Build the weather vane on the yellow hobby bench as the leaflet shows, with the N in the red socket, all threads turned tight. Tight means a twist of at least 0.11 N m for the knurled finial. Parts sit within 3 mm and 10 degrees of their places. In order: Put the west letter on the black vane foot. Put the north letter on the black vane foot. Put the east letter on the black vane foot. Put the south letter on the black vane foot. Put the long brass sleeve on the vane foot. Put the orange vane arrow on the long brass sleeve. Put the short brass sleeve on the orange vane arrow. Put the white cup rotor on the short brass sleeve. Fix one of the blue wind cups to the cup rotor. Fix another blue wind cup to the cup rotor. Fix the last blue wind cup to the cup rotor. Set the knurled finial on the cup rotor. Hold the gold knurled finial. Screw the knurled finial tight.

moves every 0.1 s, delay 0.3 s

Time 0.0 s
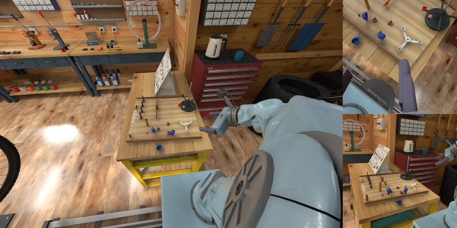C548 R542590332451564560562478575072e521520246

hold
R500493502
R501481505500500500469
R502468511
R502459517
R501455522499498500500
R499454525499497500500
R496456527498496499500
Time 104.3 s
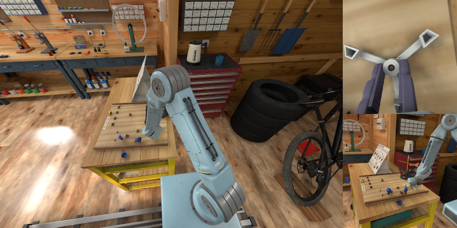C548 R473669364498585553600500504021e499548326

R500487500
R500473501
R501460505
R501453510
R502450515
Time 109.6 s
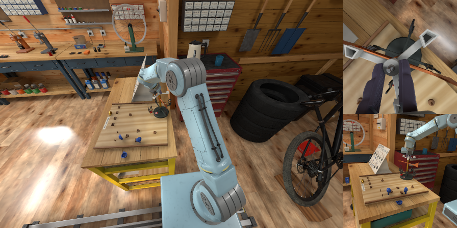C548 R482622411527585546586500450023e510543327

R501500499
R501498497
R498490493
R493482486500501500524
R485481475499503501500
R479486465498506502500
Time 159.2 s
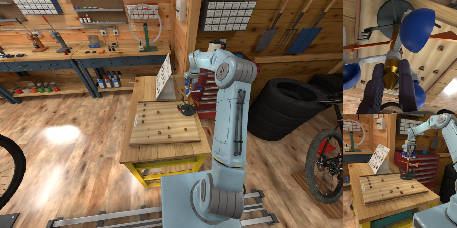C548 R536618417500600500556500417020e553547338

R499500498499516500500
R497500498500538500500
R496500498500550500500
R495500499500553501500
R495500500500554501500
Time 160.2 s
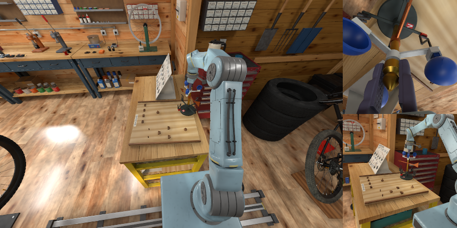C548 R533618417500600500446500416019e544546338

R499500504500556500500
R500500504500556500500
R501500504500555500500
R502500504500556500500
R503500504500556500500
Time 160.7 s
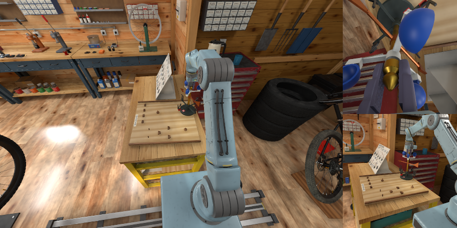C548 R532618419500600500400500504019e536547339

R504500503501555500500
R504500503501556500500
R505500502500556500500
R505500501500555500500
R505500500500556500500
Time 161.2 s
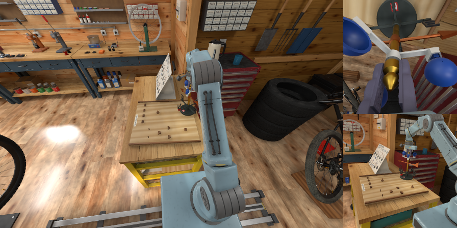C548 R533618421500600500453500588019e530550341

R505500499500556500500
R505500498501555500500
R505500497501555500500
R504500496500556500500
R503500495500556500500
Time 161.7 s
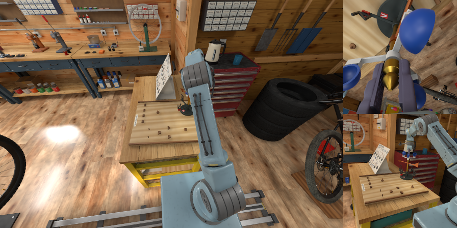C548 R536618421500600500553500585019e523553342

R502500495500555500500
R502500496500545500500
R502500498500523500500
hold
hold
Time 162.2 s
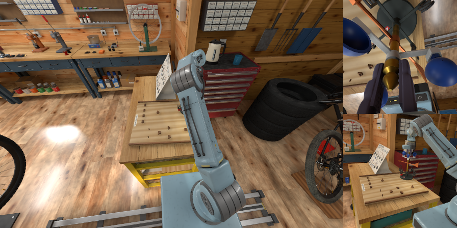C548 R537618419500600500600500498019e514555341

hold
hold
hold
hold
R502500500500499500510
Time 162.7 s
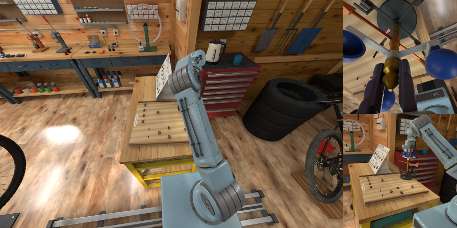C548 R537618418500600500599500486019e513556341

R503500500500495500500
R504500502500475500500
R501500505500453500500
R498500507500442500500
R497500506500440500500
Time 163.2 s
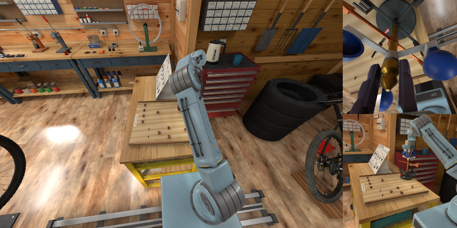C548 R538618419500600500600500493030e513556341

R496500505500441500500
R494500504500441500500
R493500503500440500500
R493500502500441500500
R493500500500442500500
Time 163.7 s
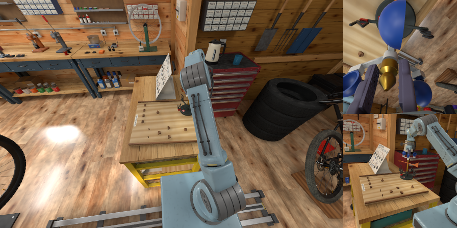C548 R537619422500600500554500584030e522553342

R493500498500441500500
R494500497500442500500
R495500496500443500500
R496500495500444500500
R497499494500444500500
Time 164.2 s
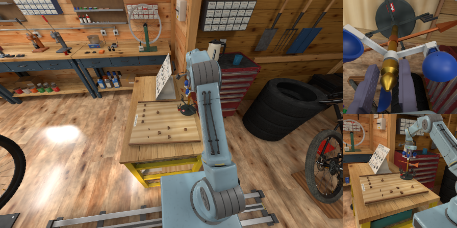C548 R533618422500600500449500586030e529551341

R499500493500444499500
R499501493500444499500
R500500494500445500500
R502499494500444500500
R504500495500445500500
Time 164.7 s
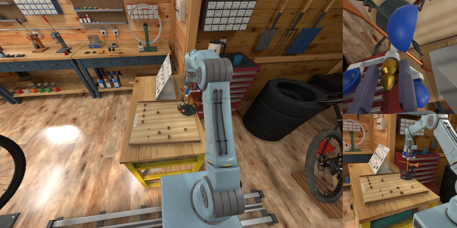C548 R531619419500600500400500498030e536548339

R505500495500446500500
R505500497500446500500
R506500499500447500500
R505500501500454500470
R503500501500473500500
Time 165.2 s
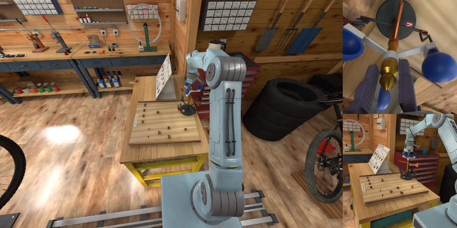C548 R533618416500600500452500413030e543545337

hold
hold
hold
hold
R499500499500507500500
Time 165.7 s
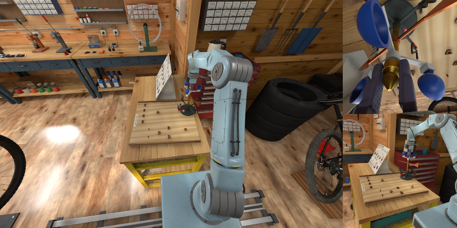C548 R535618416500600500503500400021e549546338

R497500499500527500500
R496500500500545501500
R496500501500553501500
R496500502500555500500
R496500503500556500500
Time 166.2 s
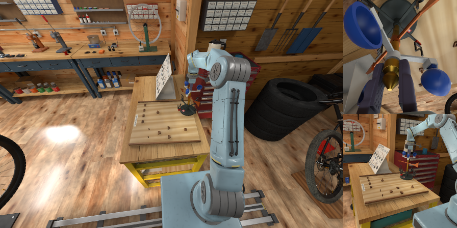C548 R534618416500600500477500403020e547546338

R497500503500556500500
R498500504500556500500
R499500504500556501500
R500500504500557501500
R501500504500557500500
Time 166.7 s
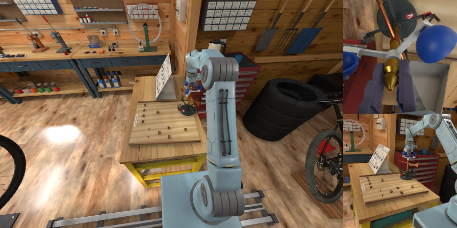C548 R532618418500600500405500469019e539547338

R502500504500556500500
R503500504500557500500
R504500503500557500500
R505500502500556501500
R505500501500556500500
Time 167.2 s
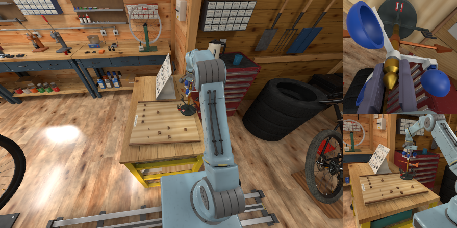C548 R533618421500600500426500568019e532549340

R505500500500558500500
R506500499500559500500
R505500498500559500500
R505500497500559500500
R504501496500559500500
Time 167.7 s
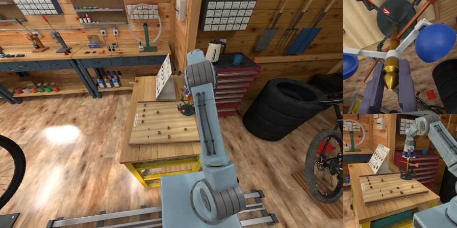C548 R535618421500600500524500597019e525552341

R504501495500559500500
R503501495500559500500
R502501496500550500500
R501500497500527500500
R501500499500508500500
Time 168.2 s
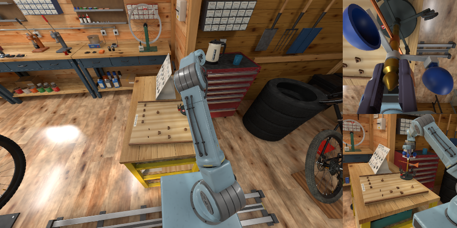C548 R537619419500600500598500521019e517554341

hold
hold
R503500500500500500510
R503500500500496500500
R502501502500475500500
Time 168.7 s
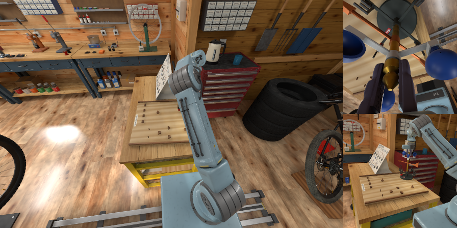C548 R537618418500600500599500486019e513556341

R500501505500452500500
R499500507500442500500
R498499507500441500500
R495500505500442500500
R494500504500441500500
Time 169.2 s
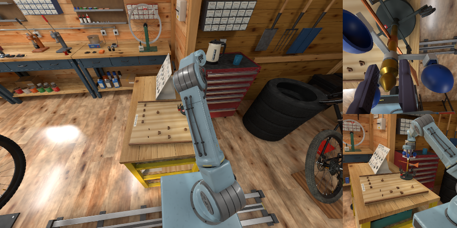C548 R538619420500600500594500533030e516555341

R494499503500441500500
R493500502500441500500
R493501500500441500500
R493500498500441500500
R494499496500442500500
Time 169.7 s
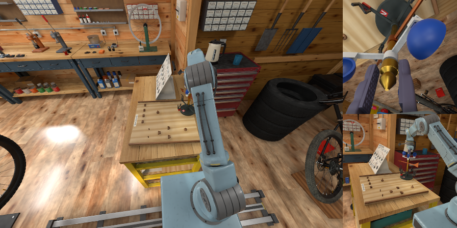C548 R535619422500600500513500599030e525553342

R495500496500443500500
R496500495500443500500
R497500494500444499500
R498500493500444499500
R499500494500444500500
